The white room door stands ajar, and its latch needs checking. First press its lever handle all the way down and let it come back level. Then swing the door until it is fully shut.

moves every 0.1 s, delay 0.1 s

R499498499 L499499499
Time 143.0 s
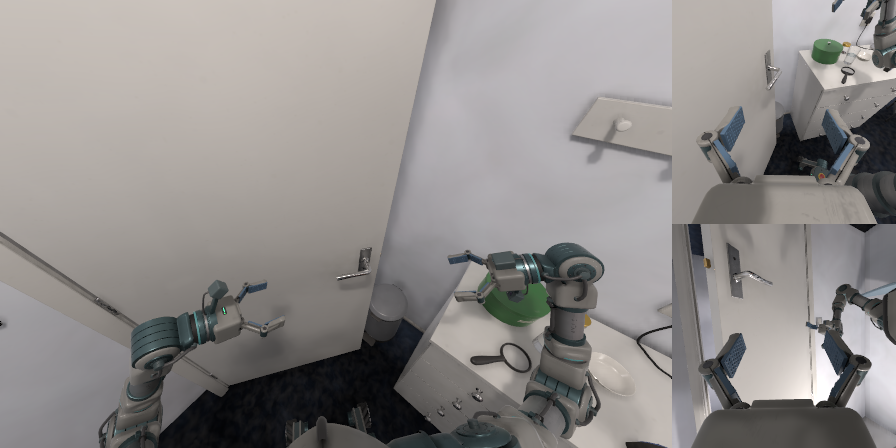C544 R568619324415550519476498403096e624659272 L462625311580533551554500416096e381674260

B500504503
B500516509
R497498498 B500531517
L491499497 B499545525
B498554531
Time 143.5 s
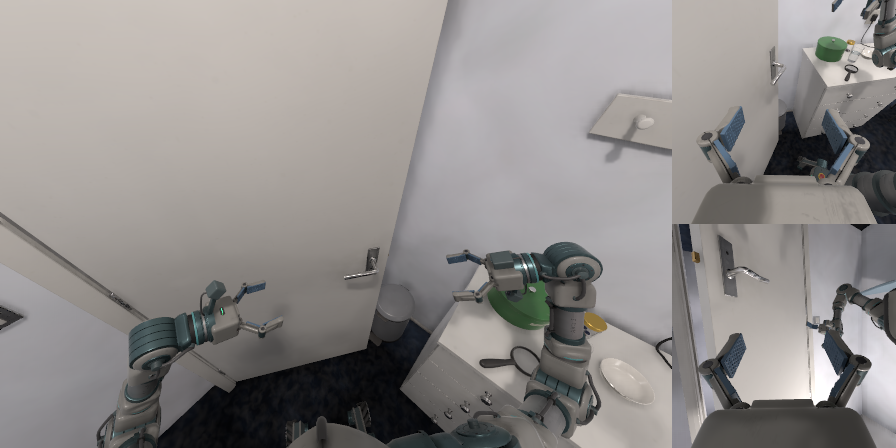C544 R565619324415549519476497403096e621658271 L459624311579534551554500416096e377674260

B498558533
B499557533
B499550530
B499539524
B499526517
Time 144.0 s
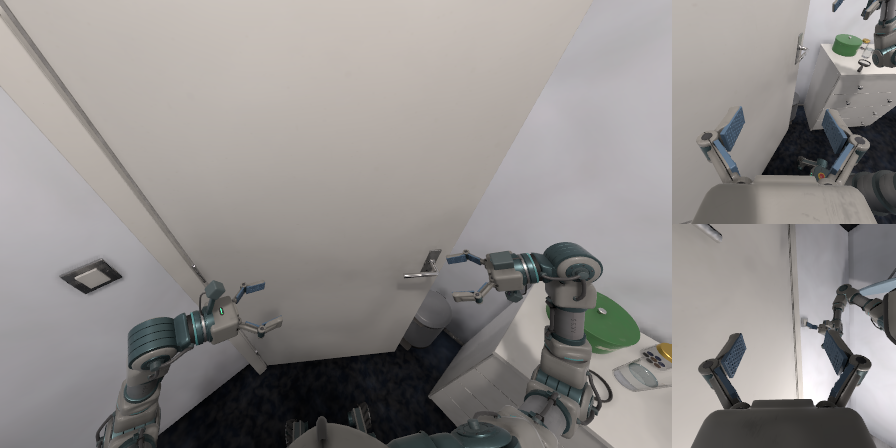C544 R568618324416551519476498403096e630658272 L463625311580532551554499416096e387674261

B499511508
hold
hold
hold
hold
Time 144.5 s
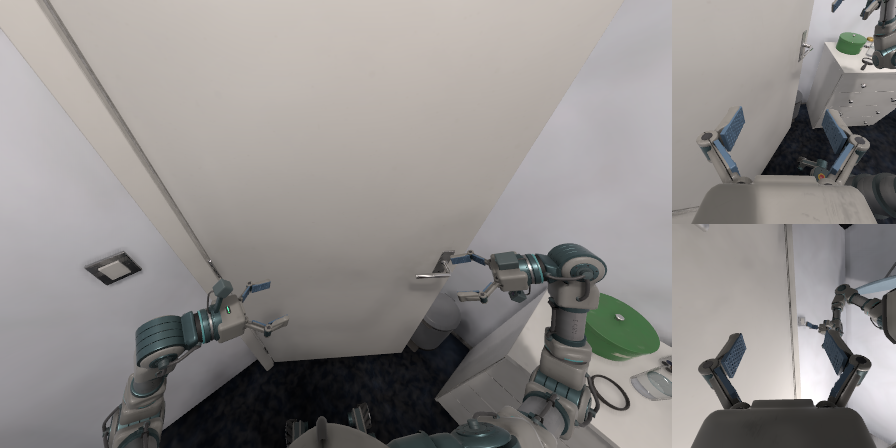C544 R570619325415549519476497403096e624660272 L464625311580533551554500416096e383673263

hold
hold
hold
hold
hold
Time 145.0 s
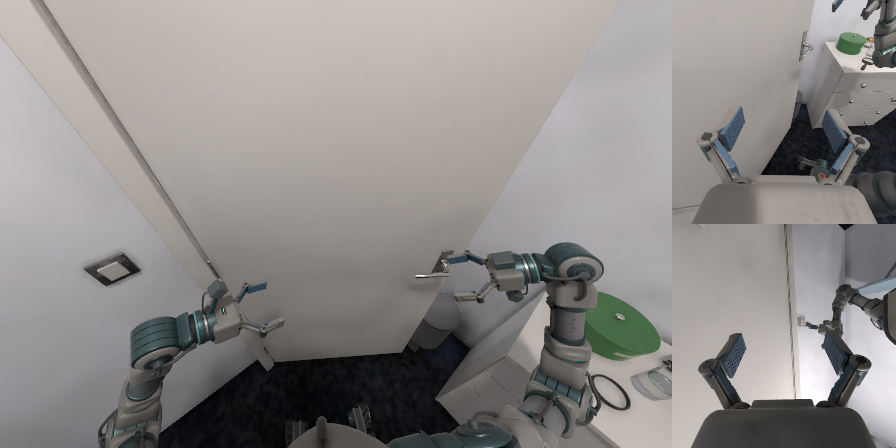C544 R568618324416550519476497403096e625659273 L462625311580533551554500416096e382674260

R500507499503500498496 B500500500
R499516499506500495491
R498524500509500491500e500510486
R498529501512501488495e501511481
R499530502513501488500 L498499498
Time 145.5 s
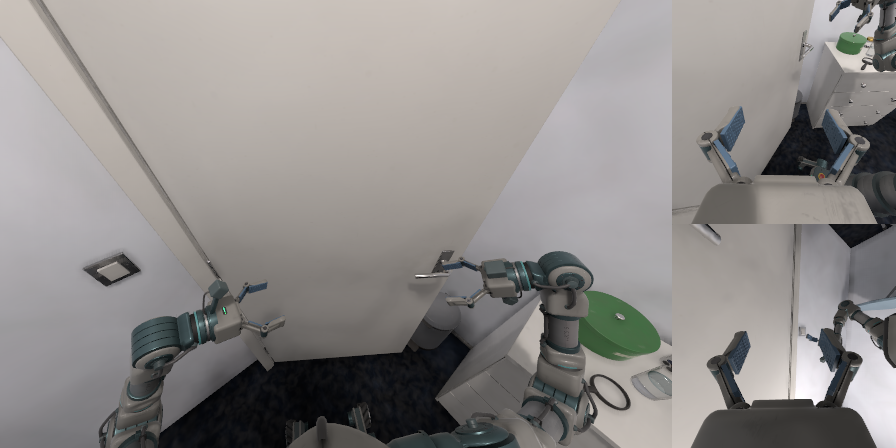C544 R568627325421556525476510403085e623663269 L462625311580533551554500416096e382674260

R500528503513500488496
R501526505513500487500e498511485
R502523507512501488495e503504481
R503520507512501488500e501505484
R504517508513500488496
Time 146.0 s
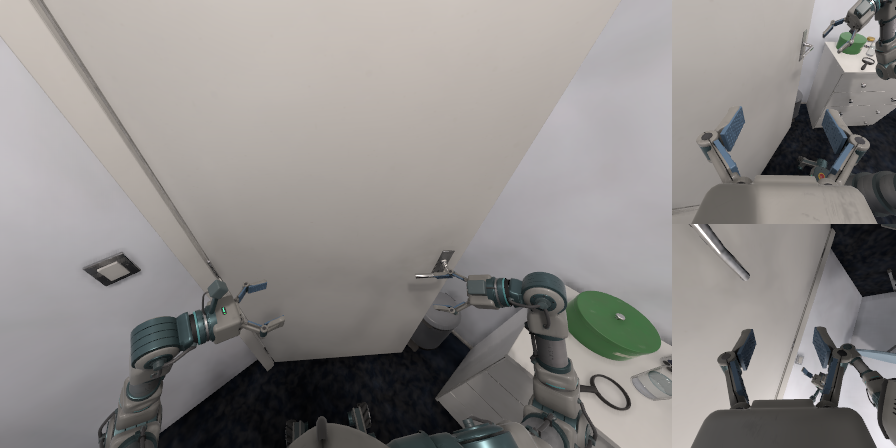C544 R569642328435564541481538409074e622670261 L462625311580533551554500416096e381674260

R505515510513500488500
R505513511513501487495
R506509512513501488500
R507506512513501488495
R507504513513501488500
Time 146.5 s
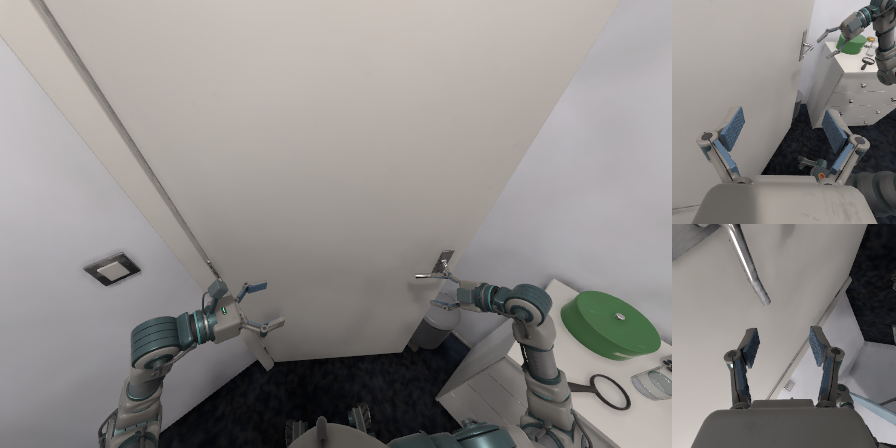C544 R572650335451566557492562422063e619674256 L462625311580533551554500416096e381674261

R507502514512501488496
R505500512510500490500
R504498508508500493500
R502498503
hold
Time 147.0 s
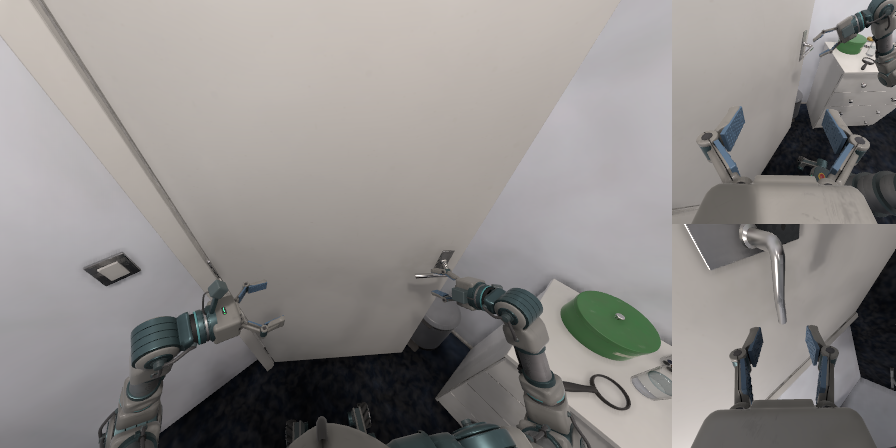C544 R576652342463562569504575435057e619676254 L462625311580533551554500416096e381674260

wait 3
R498497498
hold
R499497498
hold
hold
R493507508501500500492
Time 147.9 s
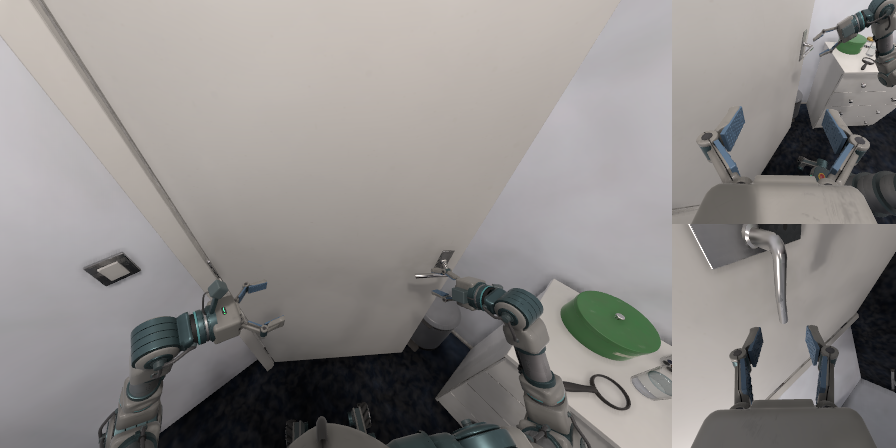C544 R576651341463562569503576435057e619676254 L462625311580533551554500416096e381674261

R487515517501500500485
R485517521500500500500
R486516520500500500491
R489513516
R493510511
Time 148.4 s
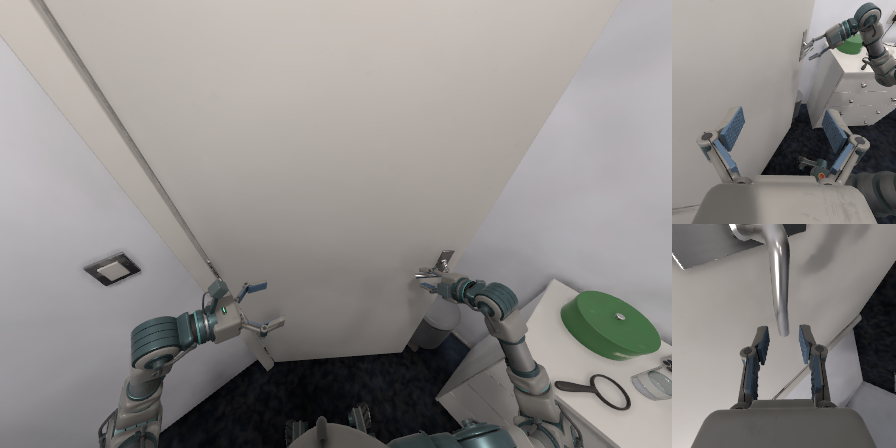C544 R570659350463562569503576435035e618676257 L462625311580533551554500416096e382674260

R496504505
hold
hold
R499498498500500500466
hold
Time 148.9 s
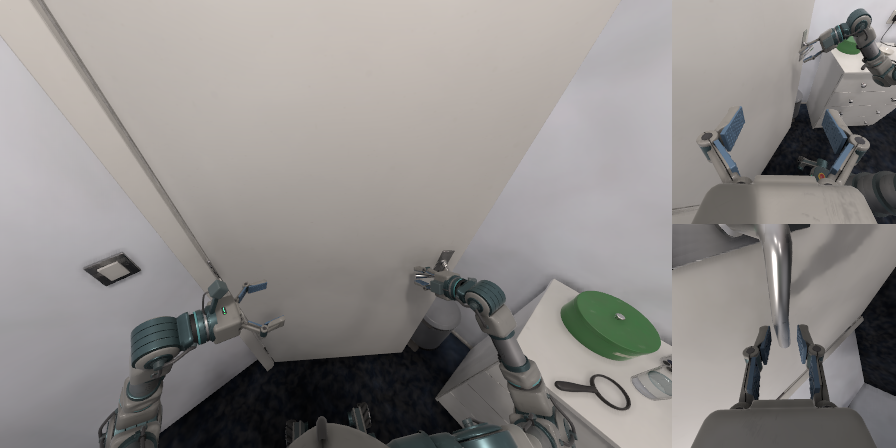C544 R568662354463561570503576435034e617677259 L462625311580533551554500416096e382674260

hold
hold
hold
hold
R499500499501500500500
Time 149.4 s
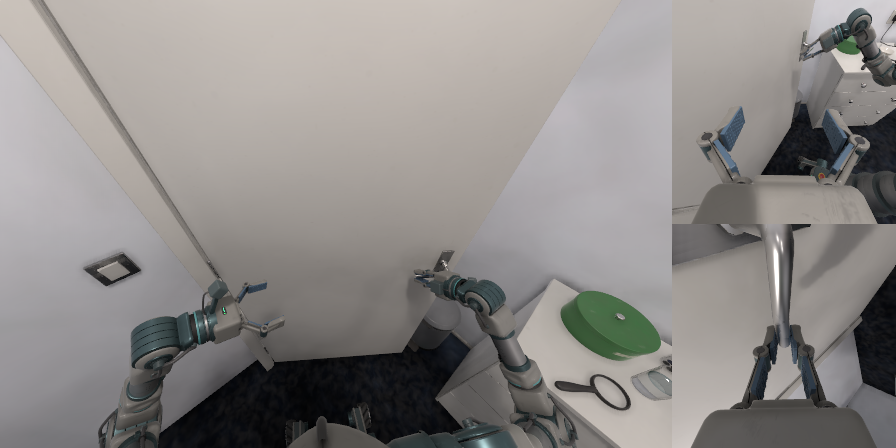C544 R568662353463562569505576435016e617676259 L462625311580533551554500416096e382674261

R500503500507497498500
R500508500513493496500e489517480
R500513499514491494500
R500516498513491491500
R501517499512491489500
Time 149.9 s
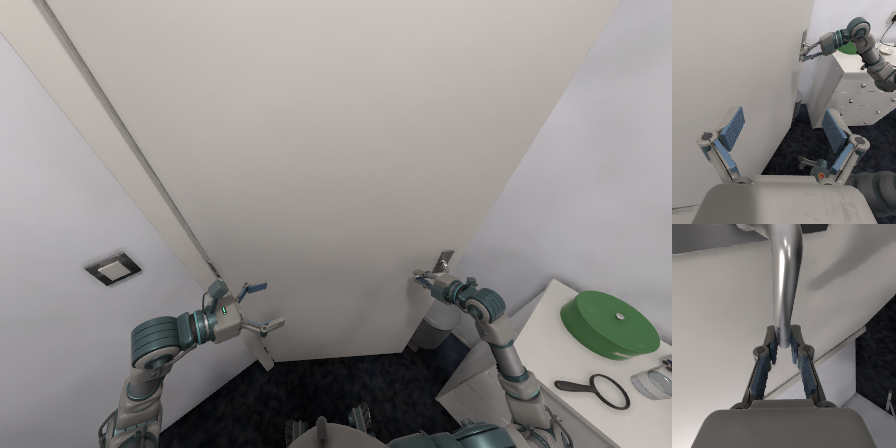C544 R569664354459552575514585449016e614682253 L462625311580533551554500416096e382674261

R502517499511491488500
R503518500510491487500
R504518500510491486500
R505519499509492485500
R507519499508492484500
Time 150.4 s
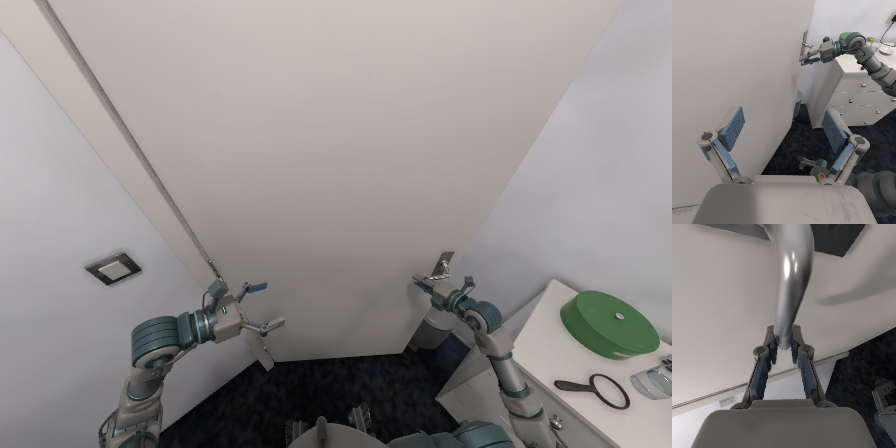C544 R570670355457542580538589474016e614683243 L462625312580532551554500416096e382674261

R508520499506491484500
R509520500505491483500
R511519500504492482500
R512519500502492481500
R513519500500492481500
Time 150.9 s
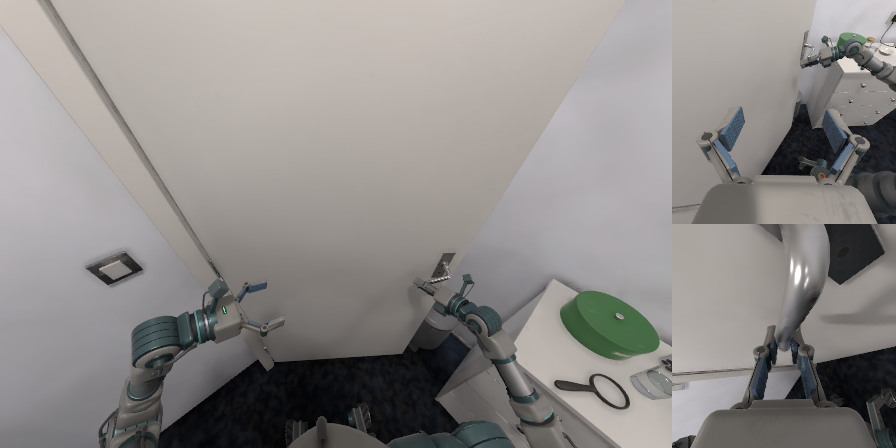C544 R574675355457543579564577494015e619678239 L462625312580532551554500416096e383674262

R513517499498492481500e513483506
R513516499497493483500
R513514499496495487500
R513514500496498491500
hold
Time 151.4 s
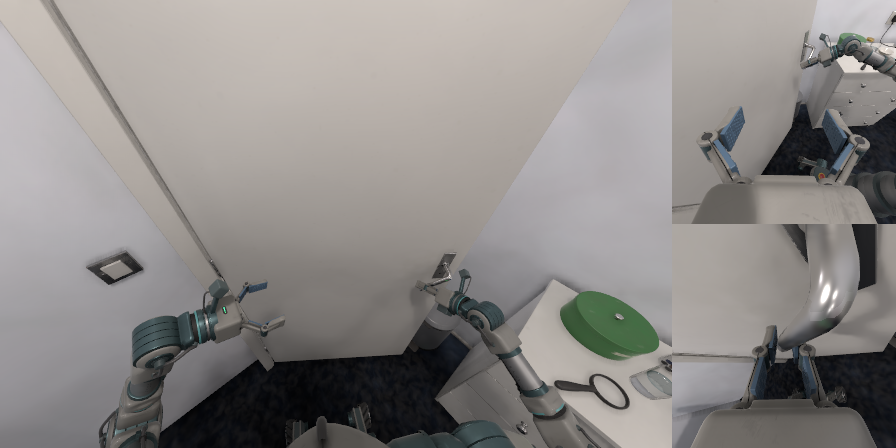C544 R577678355458552574581559504018e626671242 L463625312580532551554500416096e384674262

R512515500497500495500
hold
R511514500497501497500
R507510500498504503500
R503505500499507509500
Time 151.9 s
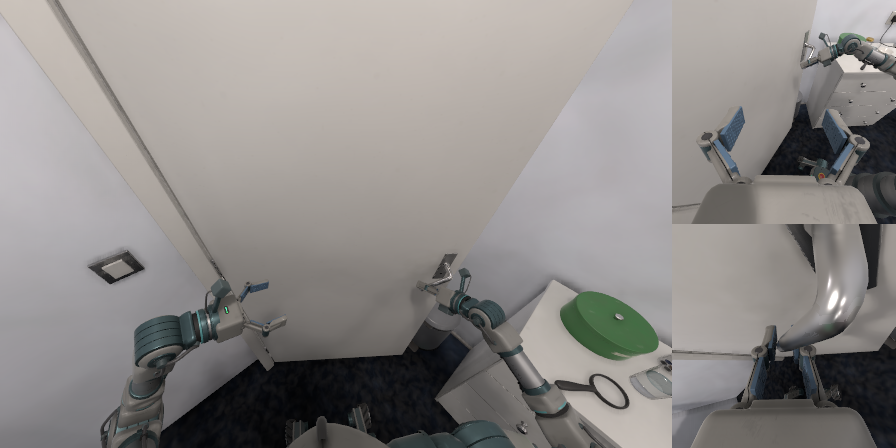C544 R578678356458553574581558504019e628670242 L464625312580532551554499416096e386674263

R499500500499509512500
R496495500498510513500
R495493499496510513500
R495492499494509513500
R495492499493509513500
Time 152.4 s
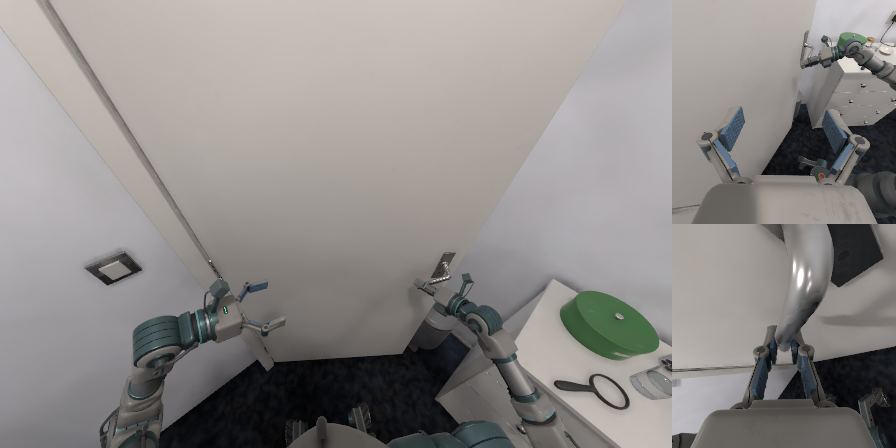C544 R573675355456543579563578492016e619678239 L463625312580532551554500416096e383674262

R496492500491509512500
R496491500490509511500
R496491500489509511500
R497491500488509510500
R497491499488508509500
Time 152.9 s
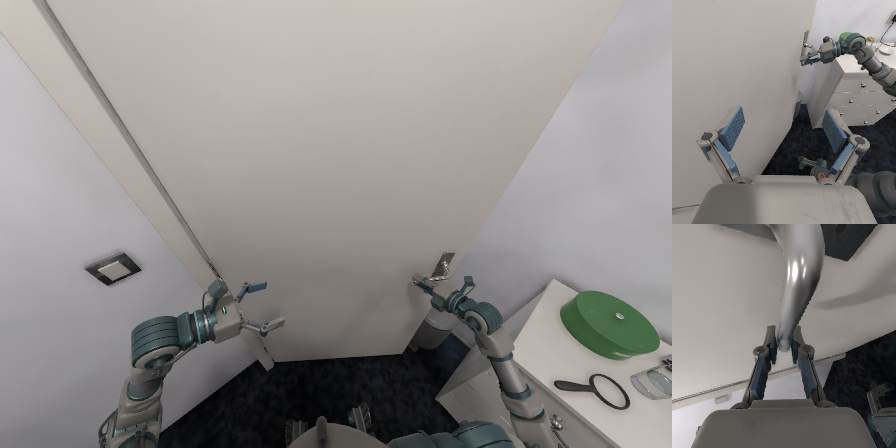C544 R569669354456543579536589472016e614683244 L462625312580533551554500416096e382674261

R498492499487509508500
R498492499486509508500
R498492499485509506500
R499492499485508505500
R499493499487507503500
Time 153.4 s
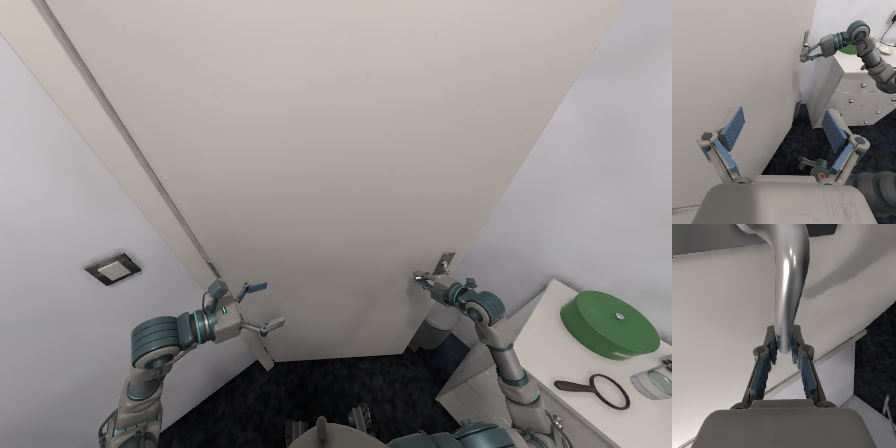C544 R568664354460553575512584447016e614681253 L462625312580533551554500416096e382674261

R499493500491505502500
R499493506
R498493512500499501500
R498494521503498500500e497497518
R497494528504498499500e495497522
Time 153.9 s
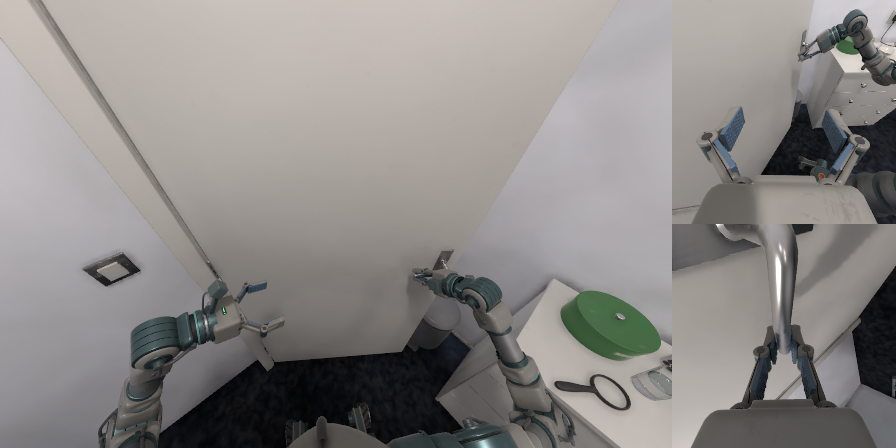C544 R568663357462562568506575435015e617676261 L462625311580533551554500416096e381674260

R496494537505497499500e494494528
R494494544505497499500e490494533
R492495546505497499500e486495535 L498499499
R491495546505497499500e482496535
R489495544505497499500e479497534
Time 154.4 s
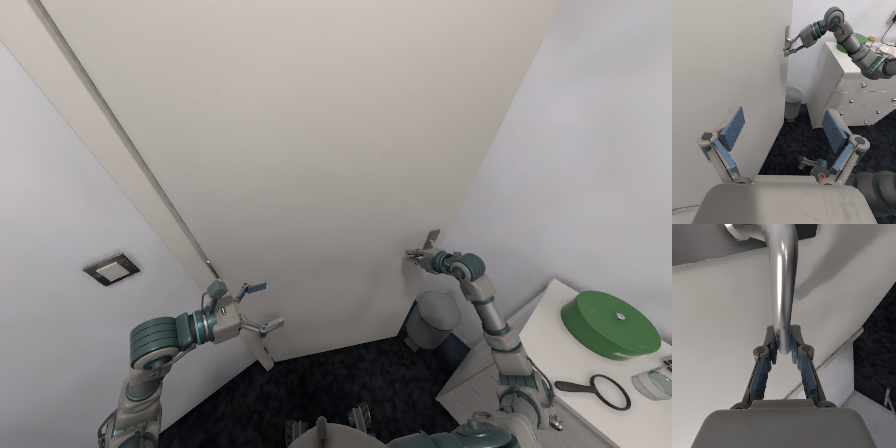C544 R566663379459560569515579440015e612672277 L462625311579533551554500416096e381674260

R488495544505497500500e476497534
R486495544505497500500e474495534
R485495544505498500500e471493534
R483495543504498500500e470491533
R483495542504498500500e469488532
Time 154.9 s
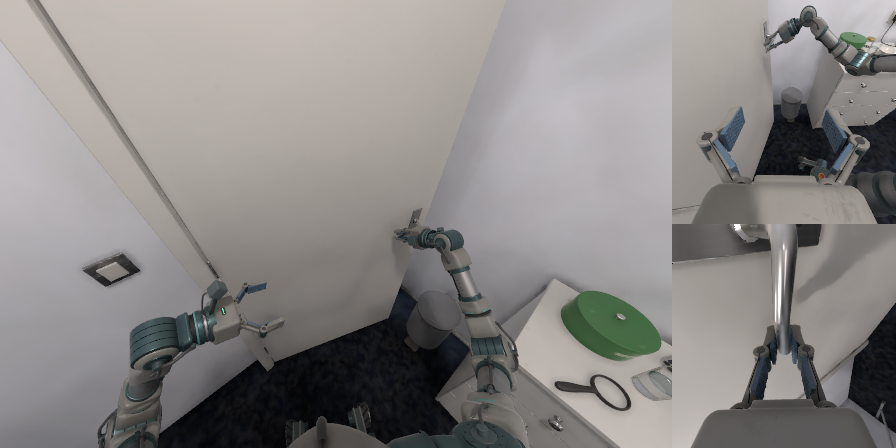C544 R561663404456557569523582448016e600668296 L462625311579533551554500416096e381674260

R483495536504498500500
R485495529504499501500
R489495519
R492495511502500501500
R495495504
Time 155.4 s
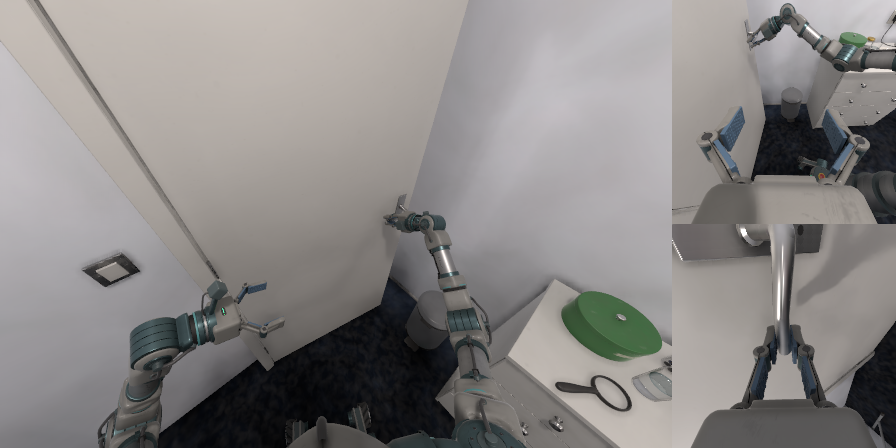C544 R554663424453554570527584453016e587660310 L462625310580533551554500416096e381673259

hold
hold
hold
R500495495500502502500 B501500501
R502495492 B504499503
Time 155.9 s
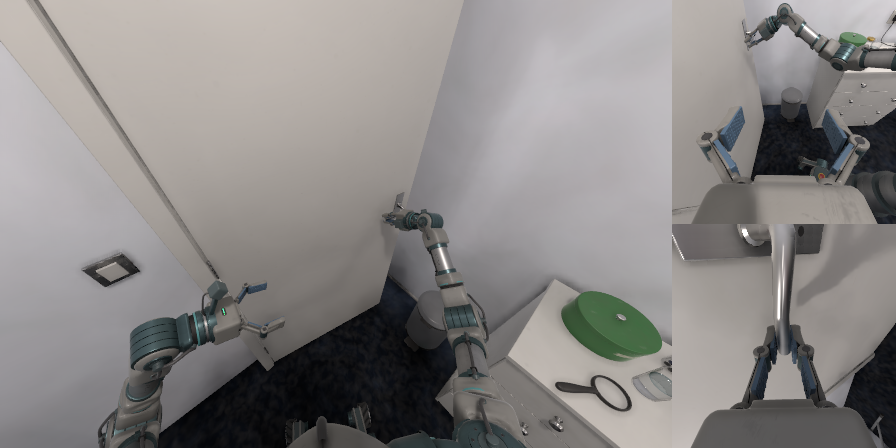C544 R553663425453554570528584454015e586659311 L462625310580533551554500416096e381673259

R505495489500502502500 B507498506
R507495486500502502500 B509497508
R508495484500503502500 B511496509
R510495481500503502500 B512496510
R511495480500503502500e511510487 B513496511
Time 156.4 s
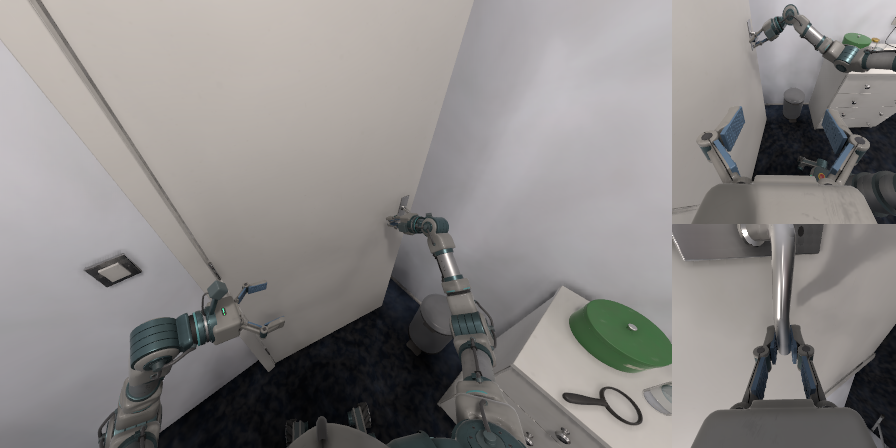C544 R558663420455554571527584454015e591663306 L462625310580533551554500416096e381673259

R511495479500503502500e510510486 B514496511
R511495479500503502500 B514495511
R510495480500503502500 B513496511
R509496482 B512496510
R507496484499502502500 B510497509
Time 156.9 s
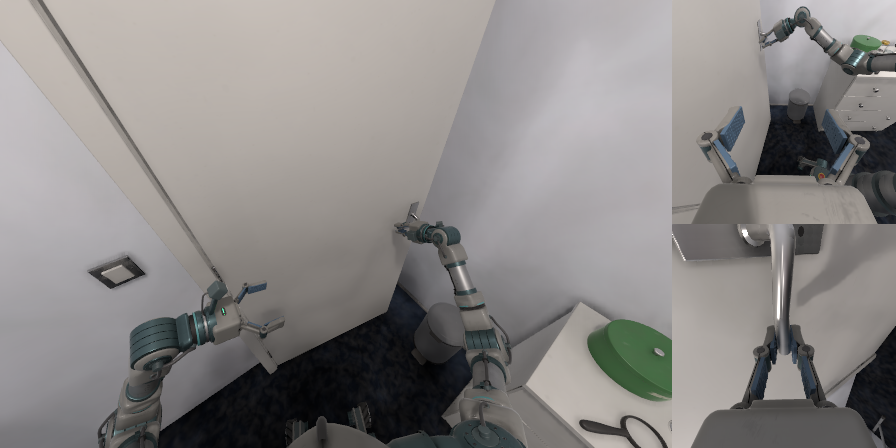C544 R564663409458553574524585453016e599667297 L462625310580533551554500416096e381673259

R505496487499502502500 B508497507
R502496491 B505498504
R500496494 B503499502
hold
hold
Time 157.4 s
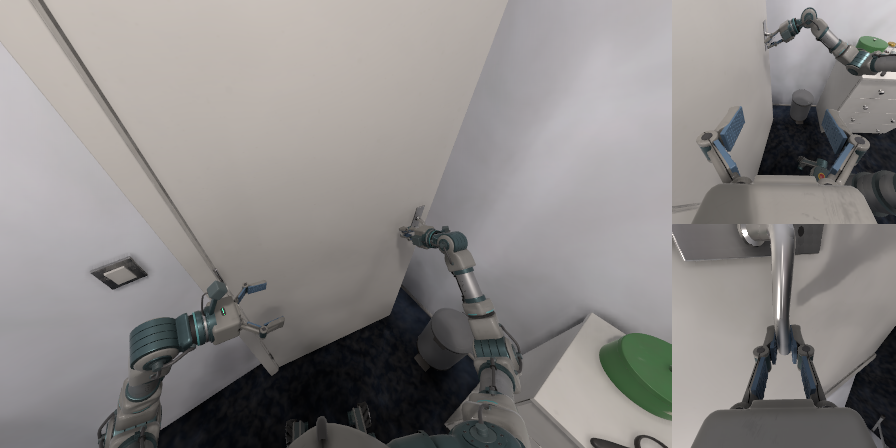C544 R567663404459553574524585453015e603668293 L462625310580533551554500416096e381674259

hold
hold
R496498505500499499500
R493498513501499499500
R489498523501499500500
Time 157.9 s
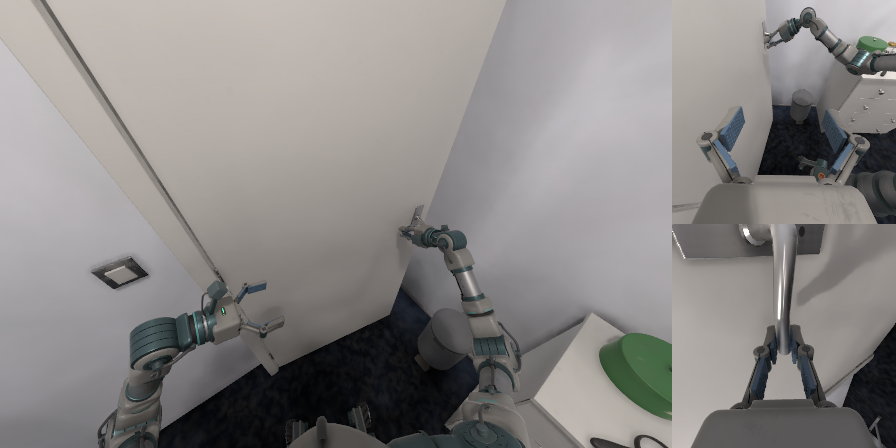C544 R567663407459554574526584453015e603668295 L462625311580533551554500416096e381674260

R486498529501499500500
R484498531502499500500
R484498529502499500500
R487498522501499500500
R490497515501499500500
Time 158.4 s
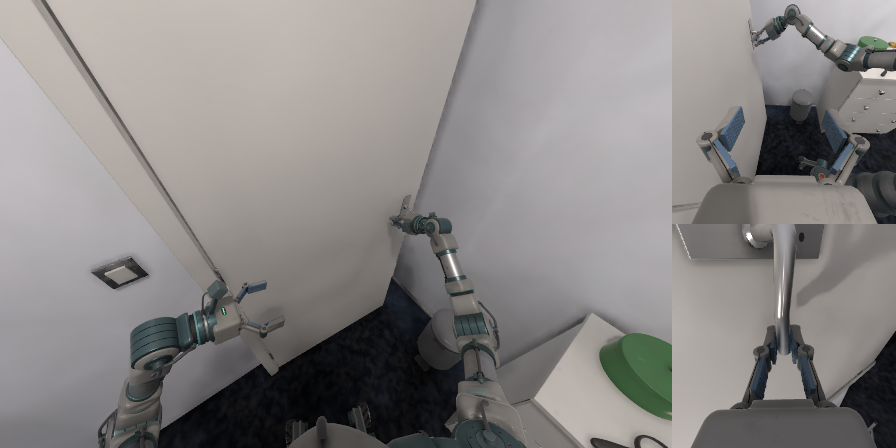C544 R560663423457553573530585456015e592662307 L462625311580533551554500416096e381674260

R491497513501499501500
R490497514500498501500
R490497514500498501500
R490497513500499501500
R489497516501499501500
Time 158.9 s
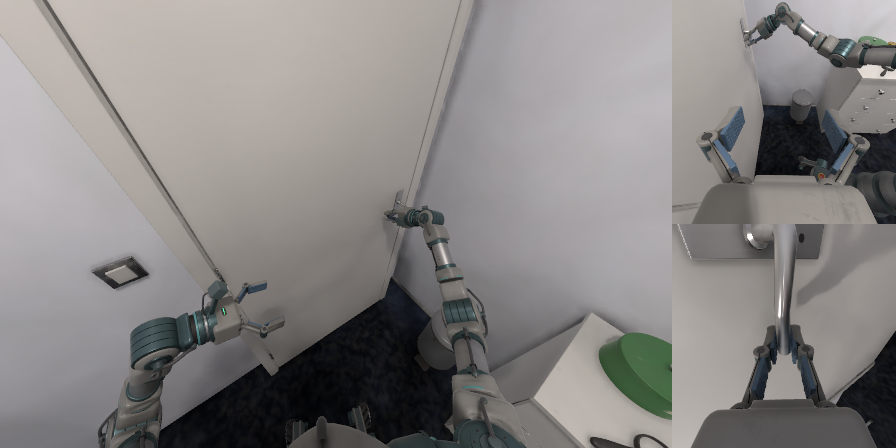C544 R556663431453553571533585458015e584656315 L462625311580533551554500416096e381674261

R488497517501499502500
R491497512
R492496508501501501500
hold
hold
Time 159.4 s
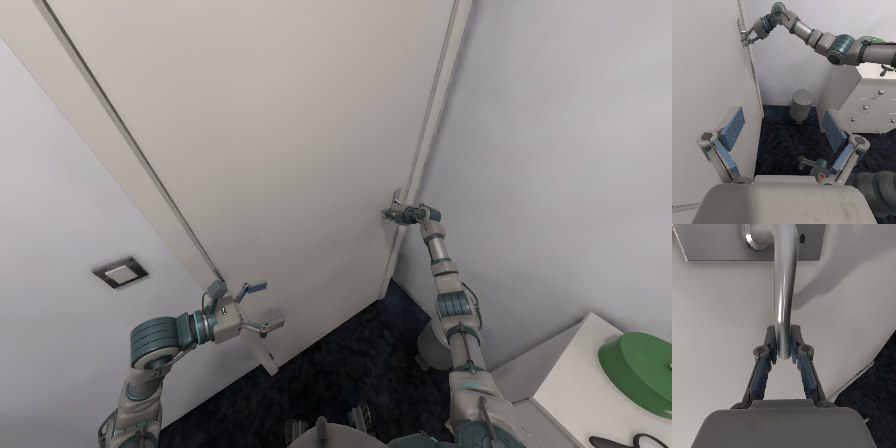C544 R554663434451553569533585458015e579652319 L462625311580533551554500416096e381674261

R497495499501502501500
R500494493501503501500e504512492
R500495491501503501500e503511495
hold
hold
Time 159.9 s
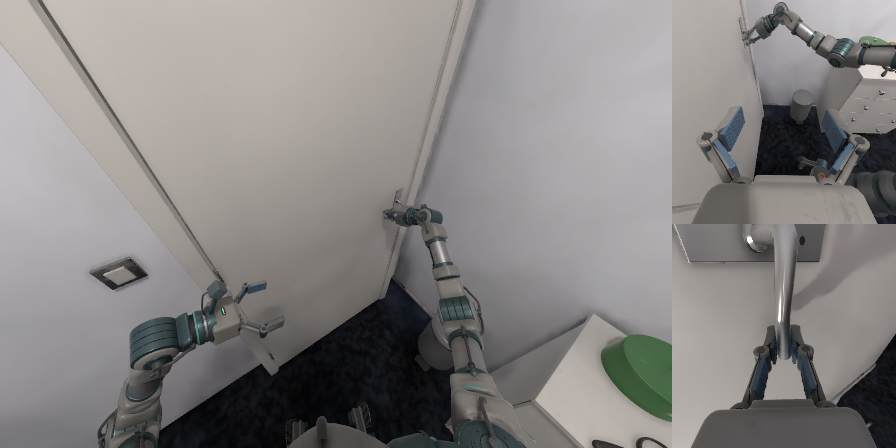C544 R555663432453553571533585459015e582655314 L462625310580533551554499416096e381674258

R498495494
R499495494500501502535
R499497496
R500498497500501501540
R504497494499500500540
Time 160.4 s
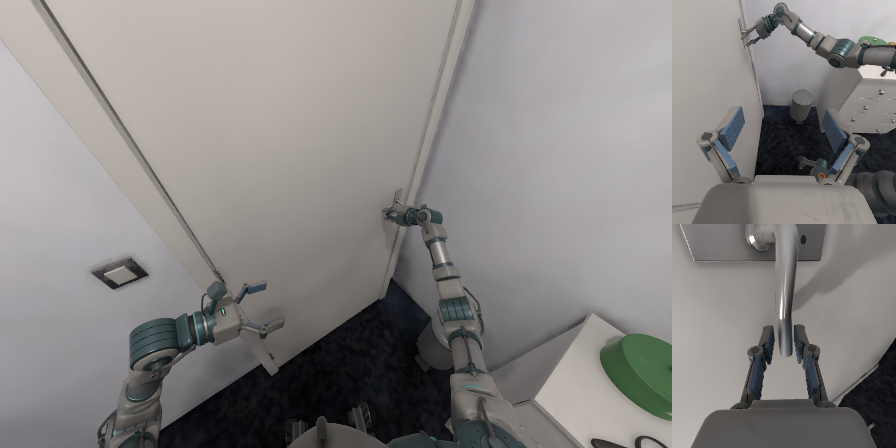C544 R555663432453552572531586459034e582655315 L462625310580533551554500416096e381674260

R509490486499500500532
R516481475
R521476466500500500508
R524473463
R523474465499500501508
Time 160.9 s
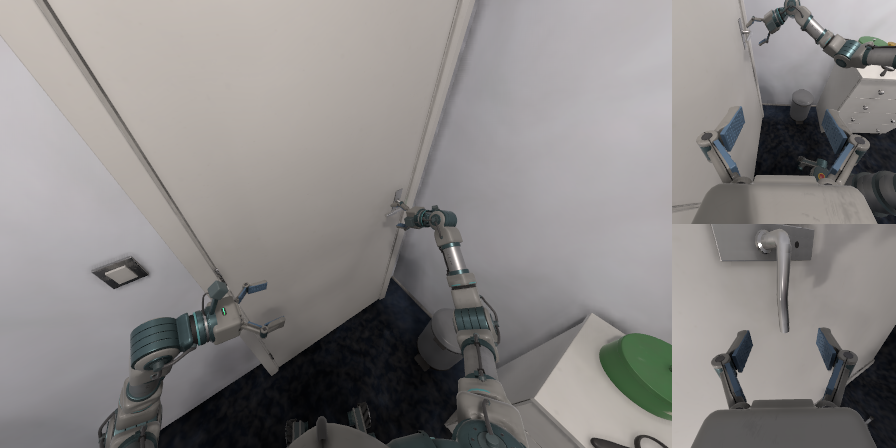C544 R563654421454552572531585458083e592658309 L462625311580533551554500416096e382674260

R517479472e519500487
R512485479500499500500e512500491
R506491488e505500496
hold
hold
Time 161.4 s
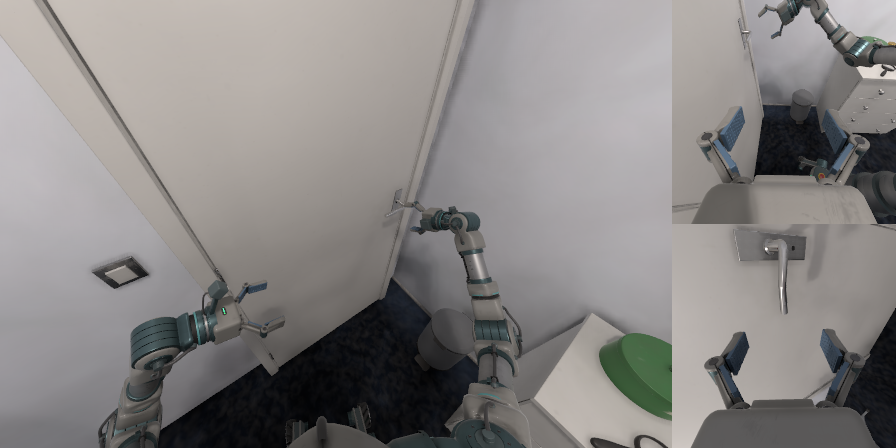C544 R570646410453552572531585458090e603658302 L462625311580533551554500416096e381674260

hold
hold
hold
hold
hold
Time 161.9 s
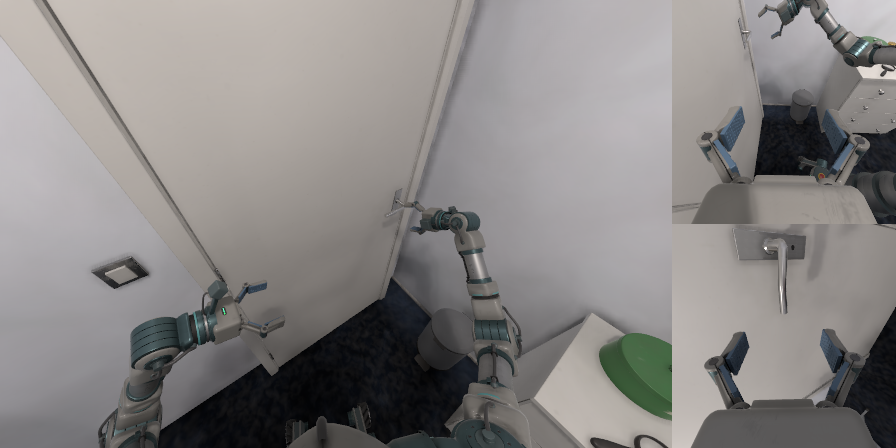C544 R570646410453552571531585458090e602658302 L462625311580533551554500416096e381674260

hold
hold
hold
hold
hold
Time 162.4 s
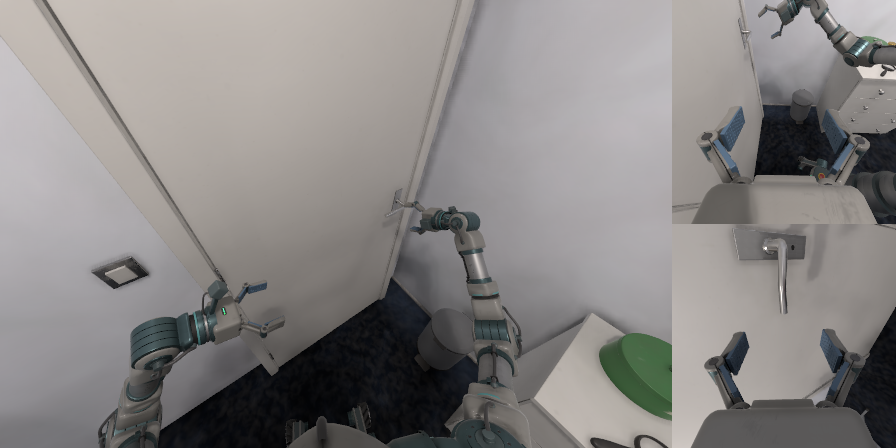C544 R570646410453552571531585458090e602658302 L462625311580533551554500416096e382674260

done
